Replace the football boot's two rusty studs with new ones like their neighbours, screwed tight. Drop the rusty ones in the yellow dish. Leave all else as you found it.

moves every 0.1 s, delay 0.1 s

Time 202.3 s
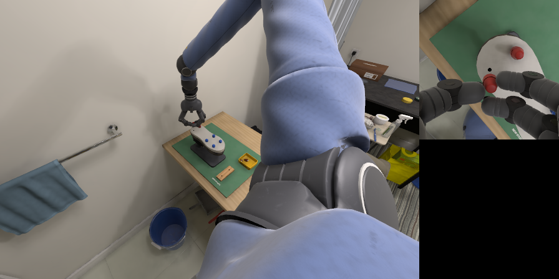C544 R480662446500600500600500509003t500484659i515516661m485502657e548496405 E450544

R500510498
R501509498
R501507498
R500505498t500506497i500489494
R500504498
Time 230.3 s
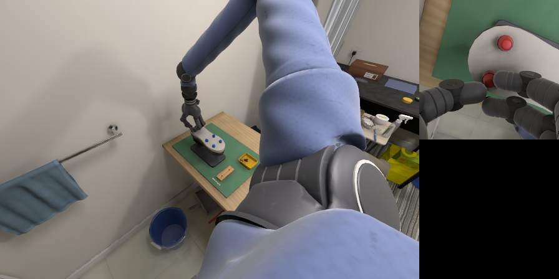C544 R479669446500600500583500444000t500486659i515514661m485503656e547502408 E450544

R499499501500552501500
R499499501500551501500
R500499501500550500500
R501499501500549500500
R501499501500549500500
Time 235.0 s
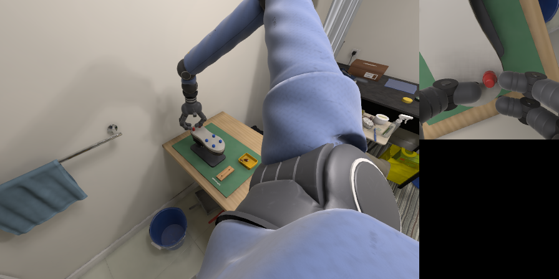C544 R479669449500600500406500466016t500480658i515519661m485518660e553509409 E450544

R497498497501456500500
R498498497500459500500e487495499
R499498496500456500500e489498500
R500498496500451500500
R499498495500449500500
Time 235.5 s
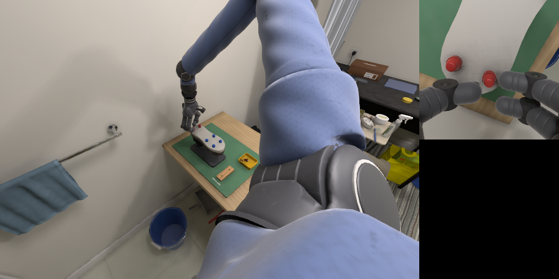C544 R478669448500600500465500406016t500480658i515519661m485518660e546502407 E450544

R499498495500448500500
R500498495500448500500
R501498495500448500500
R502498496500448500500
R503498496500448500500
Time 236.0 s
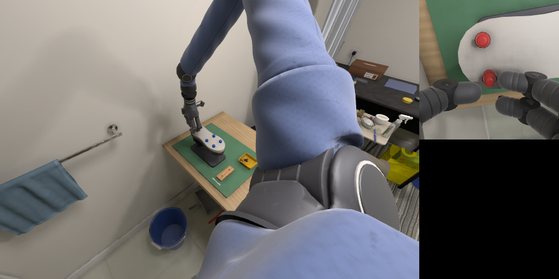C544 R478669447500600500559500420016t500480658i515519661m485518660e534493404 E450544

R503498496500448500500e471491493
R503498497500448500500e469492492
R503498498500448500500
R504498499500450500500
R504498500500452500500e488501499
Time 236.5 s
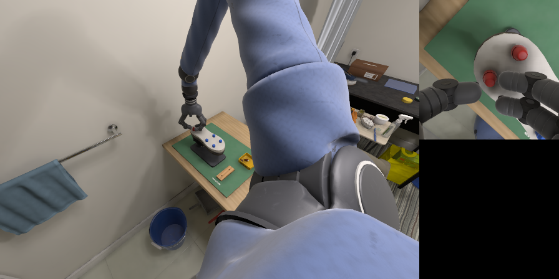C544 R480668446500600500600500506016t500480658i515519661m485518660e519486398 E450544

R504499500500452500500e499505503
R504499500500452500500e502506504
R503498501500453500500e502506504
R501499501500458500500e509509506
R500500500500465500500e518512509
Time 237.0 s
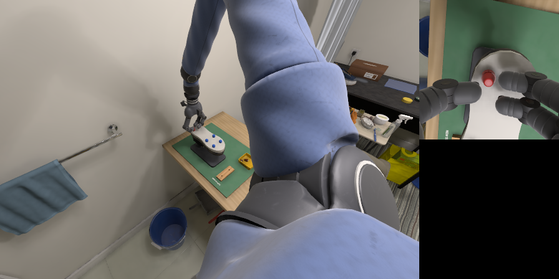C544 R482669447500600500558500582016t500480658i515519661m485518660e516485398 E450544

R501500499500478500500e515511508
hold
hold
hold
R500498499t500505500i500494499m500495500e505507505
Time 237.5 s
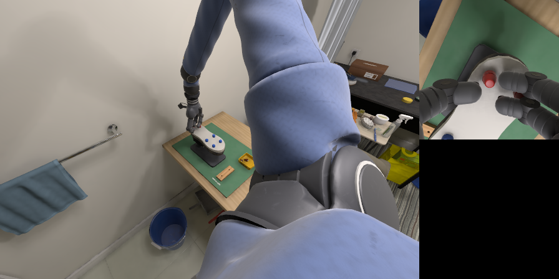C544 R482669447500600500534500594016t500480658i515519661m485518660e522487399 E450544

R500498499500501500500e509509506
Re506508505
Rt500503500i500495500m500495500
R500498498500501500500t500498500i500495500m500495500
R500498498500502500500i500500501m500495500
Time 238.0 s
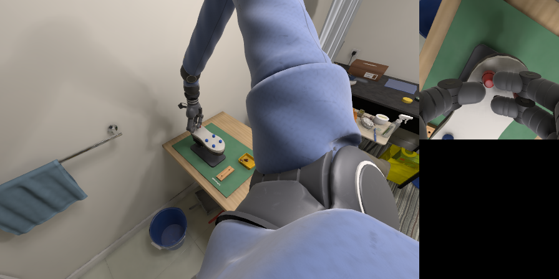C544 R482669447500600500535500594005t500485659i515513660m485512660e524488400 E450544

R500499498500504500500t500500499i500499500m500499500
R500499497500508500500t500504498i500497498m500499499
R499498497501517500500t500508497i500494497m500497498
R499498496501526500500t500509496i500492496m500495497
R499498496500538500500i500491495
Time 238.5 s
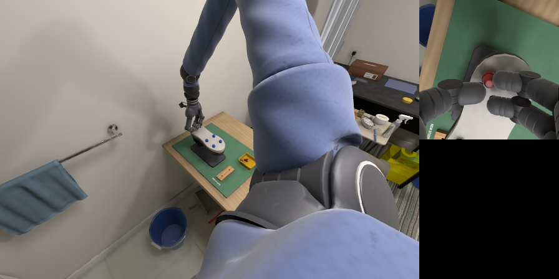C544 R482669447500600500553500585003t500485658i515513661m485508659e527489401 E450544

R498499497500547500500t500509495i500489494m500496498
R498499497500551500500
R497499497500552501500
R497499498500552501500t500509495i500488494
R497499499500552500500
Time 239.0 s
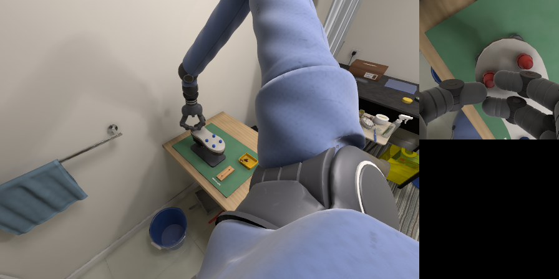C544 R480669446500600500599500510000t500486658i515514661m485503656e539495405 E450544

R497499499500552500500
R497499500500552500500
R498499500500552500500
R498499500500552500500
R499499501500552500500
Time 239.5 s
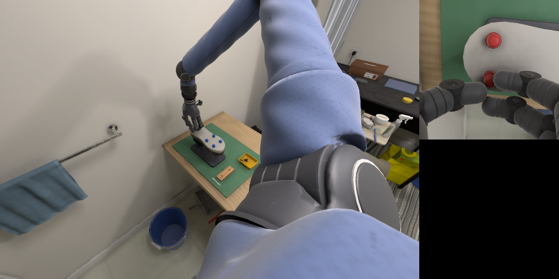C544 R478669447500600500563500422000t500486659i515514662m485503656e549504408 E450544

R500499501500551500500e514523506
R500499501501550500500
R501499501501549500500
R501498501500550501500
R502498501500550501500
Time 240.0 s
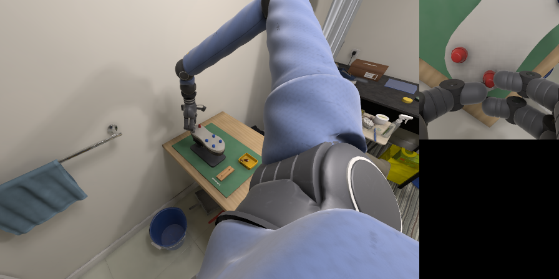C544 R478669448500600500473500404000t500486659i515514662m485503656e557514410 E450544

R502499501500549500500e510518503
R502499500500549500500
R503498500500550500500
R503499499500550500500
R503498499501549500500e508516502
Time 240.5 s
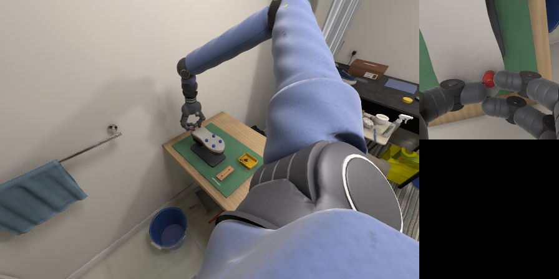C544 R479669450500600500406500466000t500487659i515514662m485503656e563521411 E450544

R503498498501549500500
R503498498500549500500
R503498497500549500500
R503499497500548500500e506514501
R503499497500547500500
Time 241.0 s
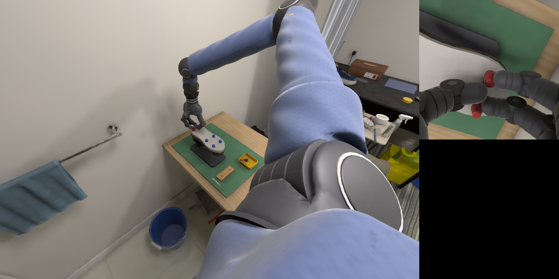C544 R481669449500600500417500556000t500487659i515514662m485503656e568528412 E450544

R502498496500547500500
R502498496500543500500e498502501
R501499497500536500500e492489500
R501499497500523500500e490487500
hold
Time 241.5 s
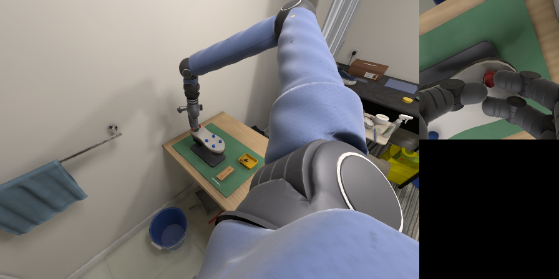C544 R482669448500600500479500598000t500487659i515514662m485503656e570528412 E450544

hold
R501498499
Rt500508495i500489494
Rt500503498i500495498
Rt500499500i500501500
Rt500498500i500502500m500502500
Rt500497500i500504500m500504500
Rt500494500i500506500m500511501
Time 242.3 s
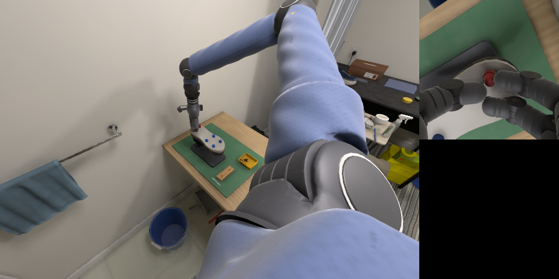C544 R482669448500600500483500598001t500485659i515515662m485504656e569527411 E450544

Rt500493500i500506499m500514503
Rm500512503
Ri500502499
Ri500500499m500504501
Rm500502501
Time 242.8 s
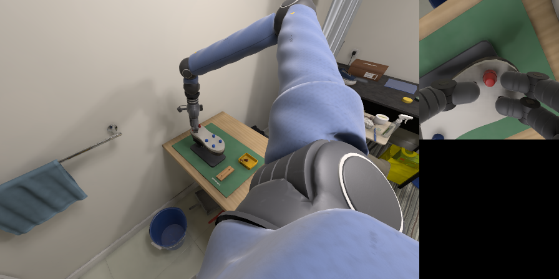C544 R482669448500600500482500598019t500478659i515521661m485519659e569527411 E450544

hold
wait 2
R500497498e495494500
R500496499500490500500e488487500
R499496500501476500500e487486500
R499498501501465500500
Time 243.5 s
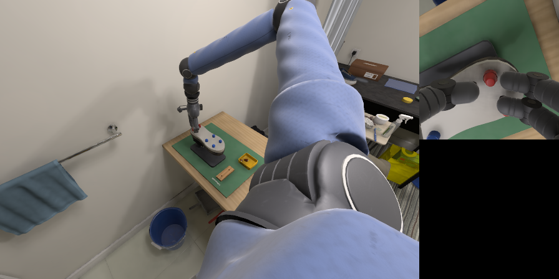C544 R482668448500600500472500596020t500478659i515521660m485520660e567523411 E450544

R499498502500457500500
R498498502500452500500
R497498501500450500500
R497498500500450500500
R497498499500450500500
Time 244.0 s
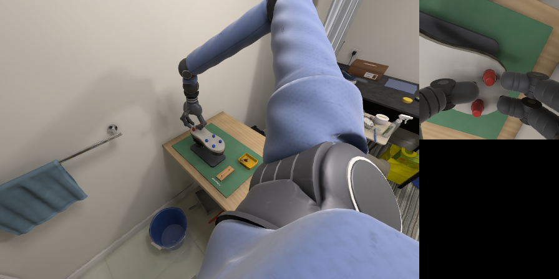C544 R481669450500600500409500541020t500478659i515521660m485520660e561516410 E450544

R497498498500450500500
R497498498500450500500
R497498497500450500500
R497498497501449500500
R497498497501448500500
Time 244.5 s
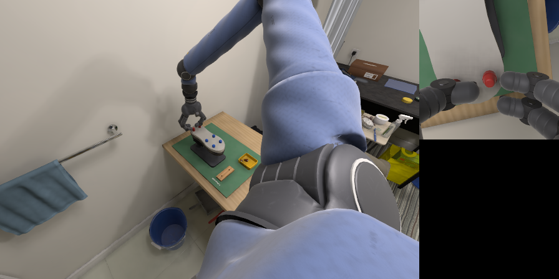C544 R479669449500600500414500449020t500478659i515521660m485520660e552507409 E450544

R498498496500451500500e486495499
R499498496500456500500e489497499
R500498496500458500500e485494498
R500498496500454500500
R499498495500450500500
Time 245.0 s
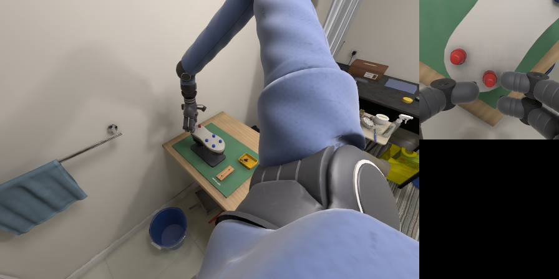C544 R478668448500600500486500401020t500478659i515521660m485520660e543500407 E450544

R500498494500448500500
R501498495500448500500
R502498496501447500500
R503498496501447500500
R503498497500453500500e487498498
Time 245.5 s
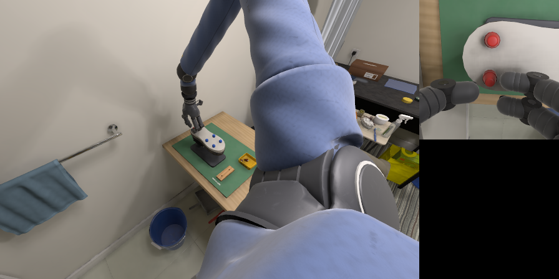C544 R479668446500600500576500434020t500478659i515521660m485520660e531491403 E450544

R502498498500462500500e508509505
R502502498500476500500e517516509
R502506499500491500500e512517509
R500507499e508517508
R499504498e508515507
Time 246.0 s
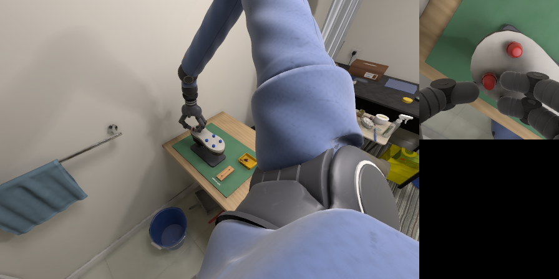C544 R480671446500600500597500477020t500478659i515521660m485520660e533493404 E450544

R500501497e505511505
Re501507503
hold
hold
R500498499t500502500i500498500m500499500e503508504
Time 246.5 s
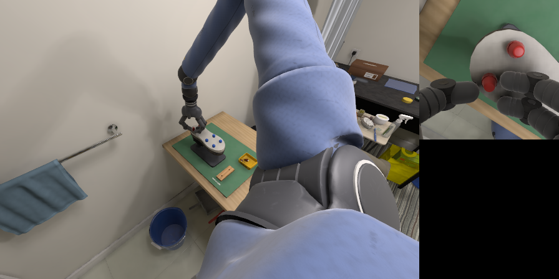C544 R480672446500600500597500477020t500478659i515521660m485520660e536496405 E450544

Rt500506500i500495500m500495500e507510505
Ri500495500e509511505
R501498499500501500500i500495500m500495500e508511504
Rt500500499i500495500m500495500e504509503
Rt500498500i500495500m500495500
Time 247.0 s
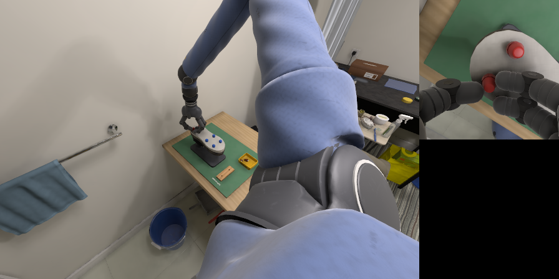C544 R480672446500600500597500476010t500482659i515515660m485515660e540498406 E450544

Ri500500499m500495500
R499498498500501500500i500501499m500495500
Rt500504498i500496498m500498499
R500498499500501500500t500511494i500490496m500494496
R500498499500503500500t500517490i500484492m500490493
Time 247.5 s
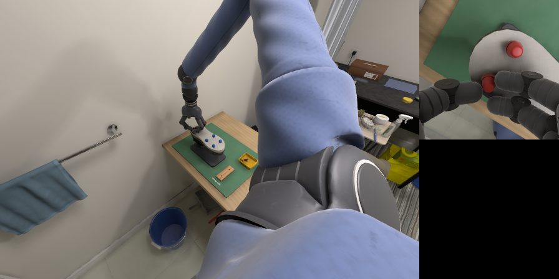C544 R480671446500600500597500475007t500482658i515515660m485508659e540499406 E450544

R499498499500506500500t500518489i500482491m500489493
R499499499500513500500t500519488i500480490m500491495
R499499499501519500500t500519487i500479489m500495498
R500499499501524500500t500519487i500478488m500496499
R499499499500527501500t500520487i500477488
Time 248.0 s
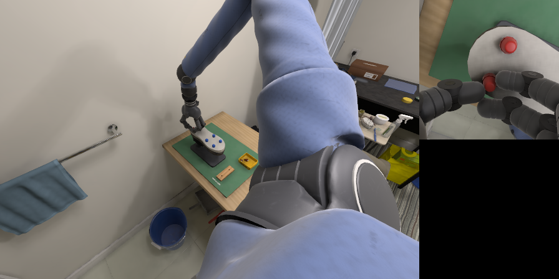C544 R479671446501600500588500453001t500484659i515516662m485498654e542500407 E450544

R500499499500524501500
R500500499500519500500
R500500498500511500500
hold
hold
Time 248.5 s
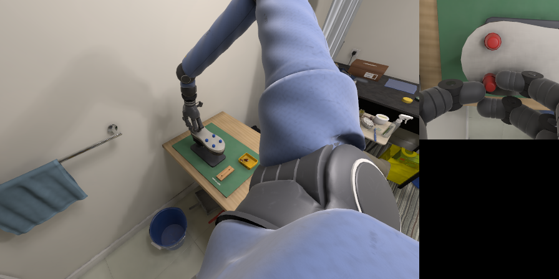C544 R479671447500600500568500427000t500485660i515516662m485498654e546504408 E450544

R500500498500507500500
R500500499500515500500
R500500499500516500500
R501500499500514500500
R501500499500509501500
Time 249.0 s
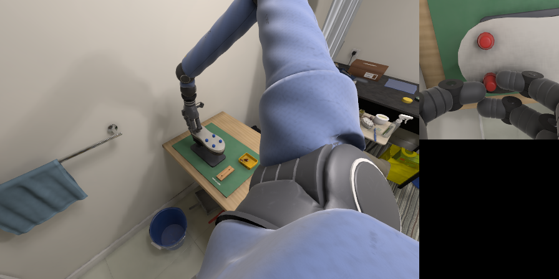C544 R478671447501600500553500415000t500485660i515517663m485498654e547505409 E450544

Ri500475486m500496498
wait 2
Rt500510494i500487494m500498499
Rt500501500i500499500m500500499
Rt500498500i500501500m500502500
Rt500497500i500503500m500503500
R500499499t500496500i500505500m500504500
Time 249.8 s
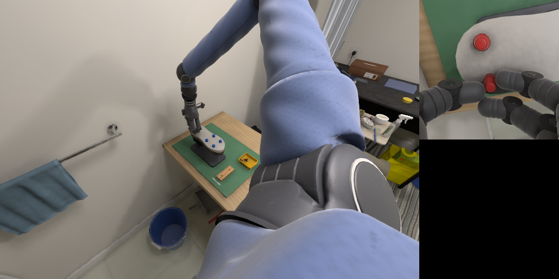C544 R478671447500600500549500413001t500484660i515516663m485499655e549506409 E450544

Rt500493499i500508499m500513502
Rt500486500i500513498m500520503
Rt500482501i500519504m500526505
R500498498t500483508i500519514m500533518
Rt500478516i500523516m500527518
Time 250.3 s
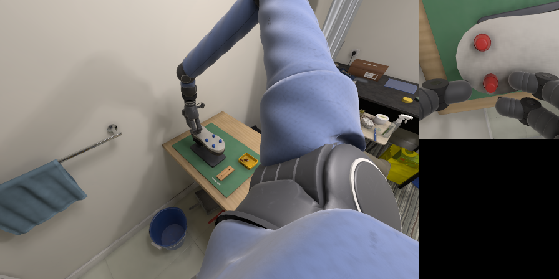C544 R478671447500600500549500413039t500467661i515534664m485523659e549506409 E450544

Rt500485514i500518513
Ri500521509m500511506
Ri500524507
Ri500526506m500504502
R502508496501501501500i500530506
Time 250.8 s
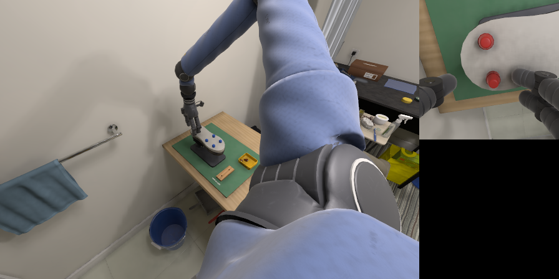C544 R478669449501600499549499413072t500449677i515536674m485550678e547505409 E450544

Rt500499500i500533505
Ri500535504
Ri500535503
Ri500534501
Ri500531500
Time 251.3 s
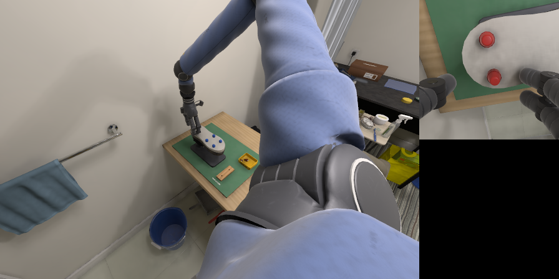C544 R477668449502600499549498413078t500448677i515548678m485550678e546505409 E450544

R504510495i500527500
R504507495
R504501495i500519500
R503494496i500509500
R502482497i500498500
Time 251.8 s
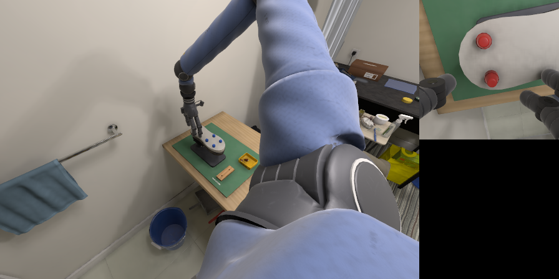C544 R478668447502600498549498413092t500448677i515574678m485550678e547505409 E450544

R500469497i500482501
R499461497i500478500
R500456498i500482499
R500456498i500490499e511484492
R500457499
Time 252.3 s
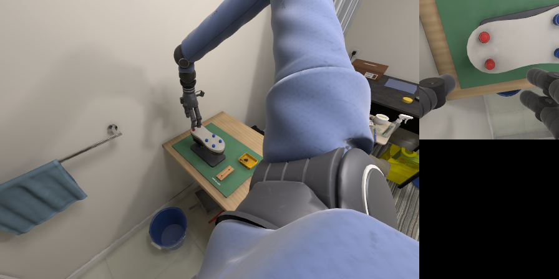C544 R478650447500600501548501413081t500448677i515553678m485550678e555496404 E450544

R501463500
R500470499
R500479498
R500487498
R500493498
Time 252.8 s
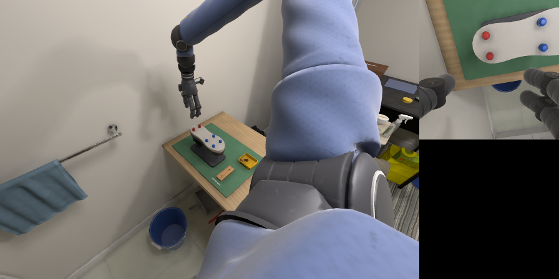C544 R478635447500600500548501413080t500448677i515551678m485550678e560488400 E450544

hold
hold
hold
hold
hold
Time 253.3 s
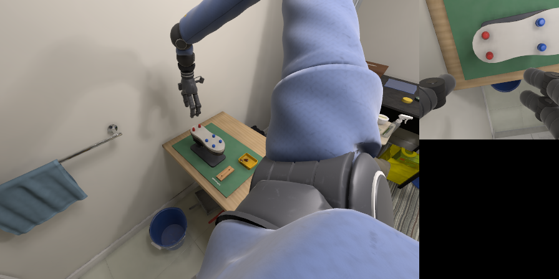C544 R478634447500600500548500413080t500448677i515551678m485550678e560487399 E450544

hold
hold
hold
hold
hold
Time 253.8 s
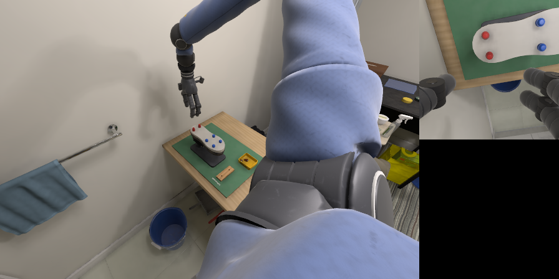C544 R478634447500600500548500413080t500448677i515551678m485550678e560487399 E450544

done
